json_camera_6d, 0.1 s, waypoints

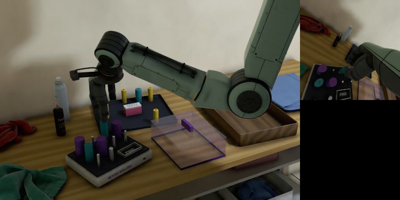R -138 37 1190, 3 90 44, -30 -41 86, 25, tips 20 34 148, 31 78 150, 8 78 149, -13 49 75. Base. Camera 691, -3 -90 -44
{"arm": {"position": [-0.138, 0.037, 1.190], "rotation": [-0.954, 0.159, -0.255, -0.298, -0.408, 0.863], "gripper": 0.025, "thumb": [0.020, 0.034, 0.148], "index": [0.031, 0.078, 0.150], "middle": [0.008, 0.078, 0.149], "ring": [-0.013, 0.049, 0.075]}, "base": [0.000, 0.000, 0.000]}

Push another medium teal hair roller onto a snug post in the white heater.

{"arm": {"position": [-0.138, 0.037, 1.190], "rotation": [-0.953, 0.162, -0.255, -0.300, -0.405, 0.864], "gripper": 0.026, "thumb": [0.020, 0.035, 0.148], "index": [0.031, 0.077, 0.150], "middle": [0.008, 0.079, 0.149], "ring": [-0.013, 0.048, 0.079]}, "base": [0.000, 0.000, 0.000]}
